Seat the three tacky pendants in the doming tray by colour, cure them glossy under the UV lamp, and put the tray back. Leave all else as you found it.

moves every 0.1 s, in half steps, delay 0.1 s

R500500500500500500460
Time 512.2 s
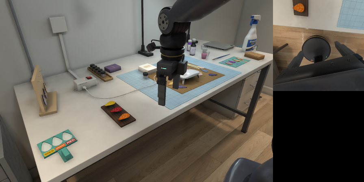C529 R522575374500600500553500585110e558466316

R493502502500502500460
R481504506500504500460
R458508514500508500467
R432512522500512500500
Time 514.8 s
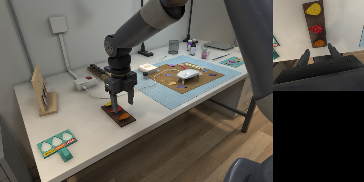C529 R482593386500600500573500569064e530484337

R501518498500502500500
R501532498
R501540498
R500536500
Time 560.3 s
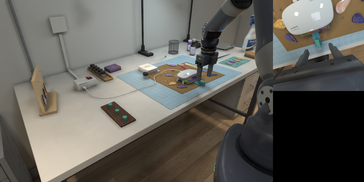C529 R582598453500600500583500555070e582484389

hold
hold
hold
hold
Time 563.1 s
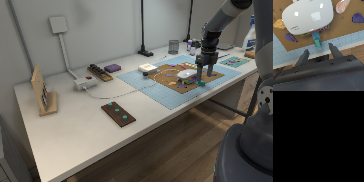C529 R582598453500600500583500555070e582484389

hold
hold
hold
hold
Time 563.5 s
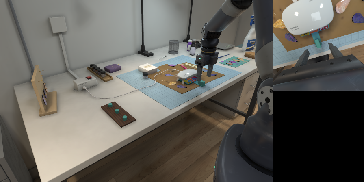C529 R582598453500600500583500555070e582484389

hold
hold
hold
hold
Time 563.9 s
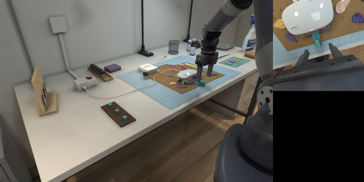C529 R582598453500600500583500555070e582484389

hold
hold
hold
hold
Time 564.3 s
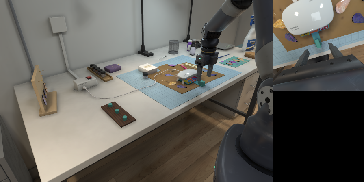C529 R582598453500600500583500555070e582484389

hold
hold
hold
hold
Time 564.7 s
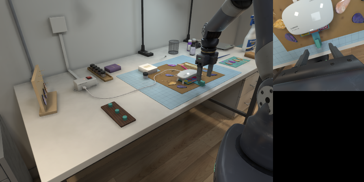C529 R582598453500600500583500555070e582484389

hold
hold
hold
hold
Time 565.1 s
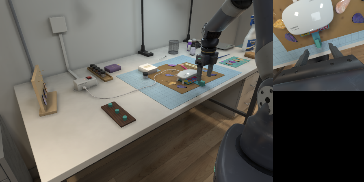C529 R582598453500600500583500555070e582484389

hold
hold
hold
hold
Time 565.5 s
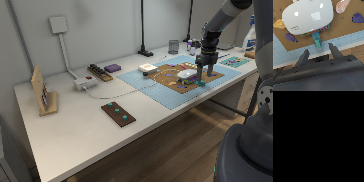C529 R582598453500600500583500555070e582484389

hold
hold
hold
hold
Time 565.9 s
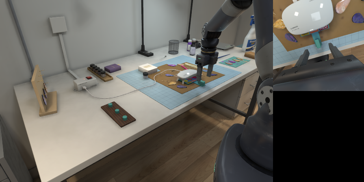C529 R582598453500600500583500555070e582484389

hold
hold
hold
hold
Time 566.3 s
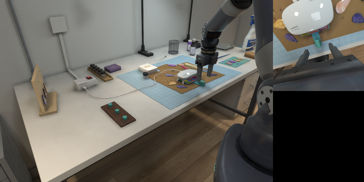C529 R582598453500600500583500555070e582484389

hold
hold
hold
hold
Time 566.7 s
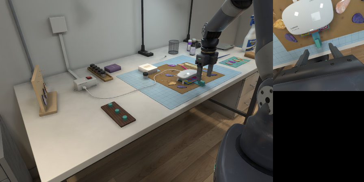C529 R582598453500600500583500555070e582484389

hold
hold
hold
hold
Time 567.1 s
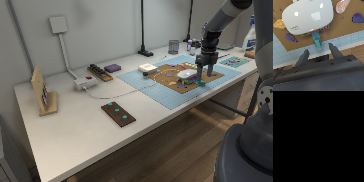C529 R582598453500600500583500555070e582484389

hold
hold
hold
hold
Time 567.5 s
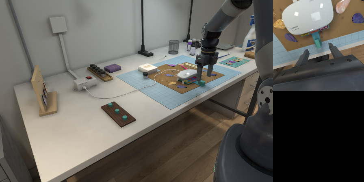C529 R582598453500600500583500555070e582484389

hold
hold
hold
hold
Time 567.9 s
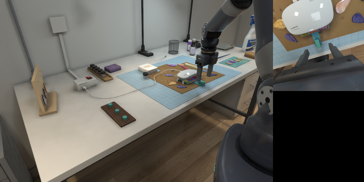C529 R582598453500600500583500555070e582484389

hold
hold
hold
hold
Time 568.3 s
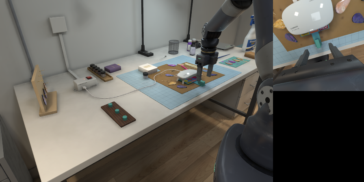C529 R582598453500600500583500555070e582484389

hold
hold
hold
hold
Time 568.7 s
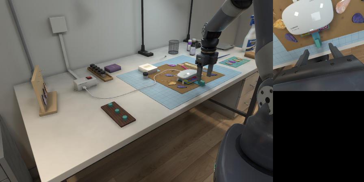C529 R582598453500600500583500555070e582484389

hold
hold
hold
hold
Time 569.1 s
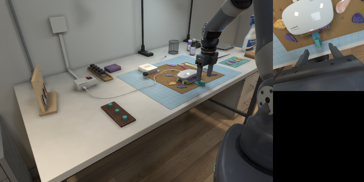C529 R582598453500600500583500555070e582484389

hold
hold
hold
hold
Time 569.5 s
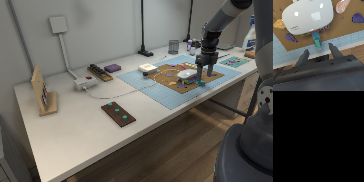C529 R582598453500600500583500555070e582484389

hold
hold
hold
hold
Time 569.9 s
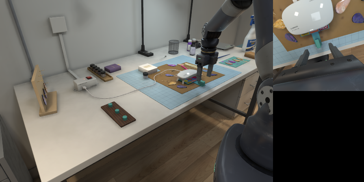C529 R582598453500600500583500555070e582484389

hold
hold
hold
hold
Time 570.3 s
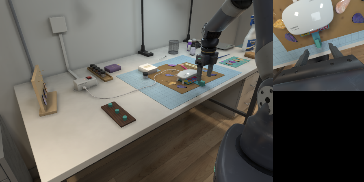C529 R582598453500600500583500555070e582484389

hold
hold
hold
hold
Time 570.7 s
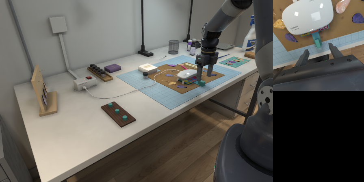C529 R582598453500600500583500555070e582484389

hold
hold
hold
hold
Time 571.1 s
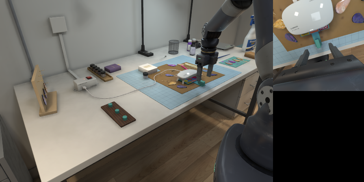C529 R582598453500600500583500555070e582484389

hold
hold
hold
hold
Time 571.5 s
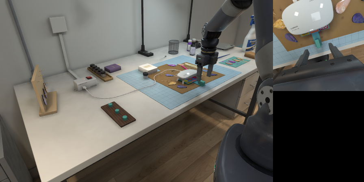C529 R582598453500600500583500555070e582484389

hold
hold
hold
hold
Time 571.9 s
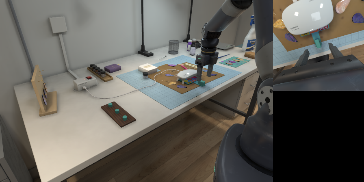C529 R582598453500600500583500555070e583484389

hold
hold
hold
hold
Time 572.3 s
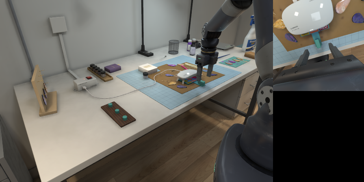C529 R582598453500600500583500555070e582484389

hold
hold
hold
hold
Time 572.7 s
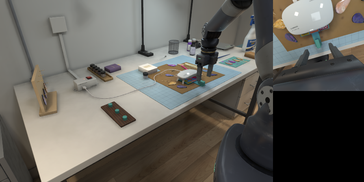C529 R582598453500600500583500555070e583484389

hold
hold
hold
hold
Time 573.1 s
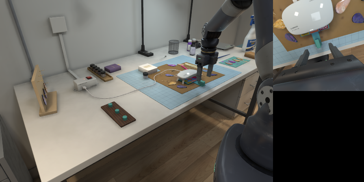C529 R582598453500600500583500555070e582484389

hold
hold
hold
hold
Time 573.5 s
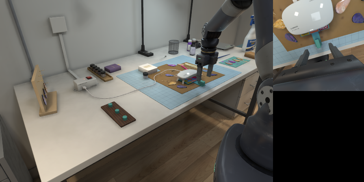C529 R582598453500600500583500555070e582484389

hold
hold
hold
hold
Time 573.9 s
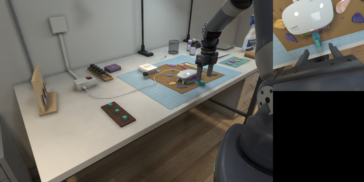C529 R582598453500600500583500555070e582484389

hold
hold
hold
hold
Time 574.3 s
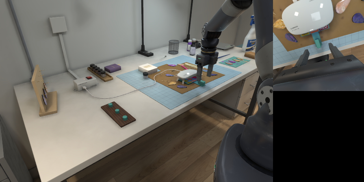C529 R582598453500600500583500555070e582484389

hold
hold
hold
hold
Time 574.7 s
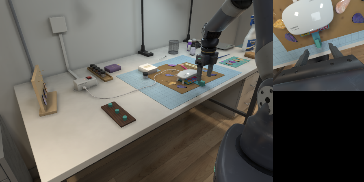C529 R582598453500600500583500555070e582484389

hold
hold
hold
hold
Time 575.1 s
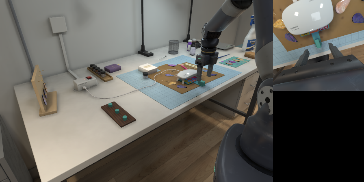C529 R582598453500600500583500555070e582484389

hold
hold
hold
hold
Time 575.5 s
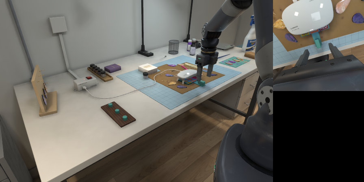C529 R582598453500600500583500555070e582484389

hold
hold
hold
hold
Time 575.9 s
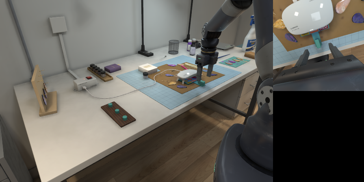C529 R582598453500600500583500555070e582484389

hold
hold
hold
hold
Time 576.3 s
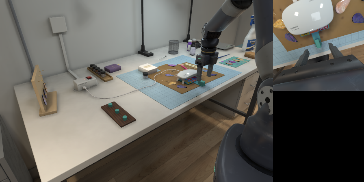C529 R582598453500600500583500555070e582484389

hold
hold
hold
hold
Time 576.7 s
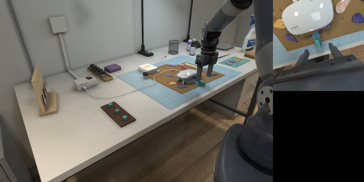C529 R582598453500600500583500555070e582484389

hold
hold
hold
hold
